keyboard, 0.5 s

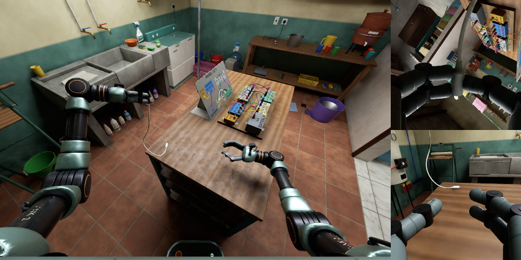R 158 618 422, -95 4 31, 31 0 95, 32, tips 0 -25 145, 12 24 147, -12 24 147. L -180 348 484, 93 28 21, -34 53 77, 8, tips 0 15 129, 12 -10 130, -12 -10 130. Base. Head 0 48. Camera 746, 0 74 67, 100 0 0

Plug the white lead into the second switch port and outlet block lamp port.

R> a2 f11 s3 x1 L> a12 r69 s14 i13 e4 l7 x8
